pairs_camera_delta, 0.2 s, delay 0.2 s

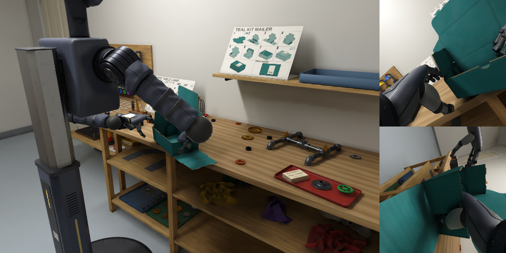R -6 115 1437, 30 57 77, -76 -35 55, 0, tips 20 47 120, 18 62 125, 5 53 123, -13 76 122, -27 77 109. L -231 14 1514, 43 57 69, -52 79 -33, 78, tips 15 -1 124, 20 -95 126, 4 -93 125, -13 -94 121, -28 -95 107. Base. Camera 1381, -1 -94 -33

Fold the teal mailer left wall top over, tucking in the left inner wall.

R: position x=-8 y=+25 z=+3 rotation rx=-1.6 ry=-1.5 rz=-0.9 thumb thumb_x=-1 thumb_y=+19 thumb_z=-9 index index_x=+2 index_y=-21 index_z=-8 middle middle_x=+0 middle_y=-8 middle_z=-5 ring ring_x=+0 ring_y=+0 ring_z=+0 little little_x=+0 little_y=+0 little_z=+0 | L: position x=+10 y=-15 z=-11 rotation rx=-7.7 ry=+7.8 rz=+14.4 grip=+2 thumb thumb_x=+0 thumb_y=+0 thumb_z=+0 index index_x=+4 index_y=-4 index_z=-1 middle middle_x=+0 middle_y=+0 middle_z=+0 ring ring_x=+0 ring_y=+0 ring_z=+0 little little_x=+0 little_y=+0 little_z=+0 | base forward=+0 left=+0 turn_left=+0.0
